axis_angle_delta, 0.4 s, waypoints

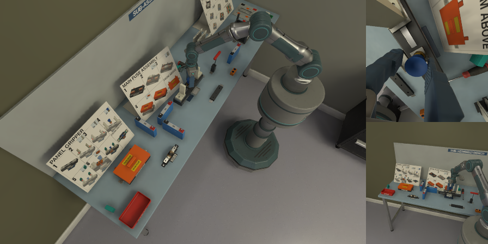R 522 451 130, 0 0 -100, 88 -48 0, 50. Base. Camera -131 1174 1334, 32 -35 -88, -66 -75 6

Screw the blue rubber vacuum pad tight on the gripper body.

position: 0.5 1.4 -0.1; rotation: 0.00 0.01 1.00 41.4
base: 0.0 0.1 0.0
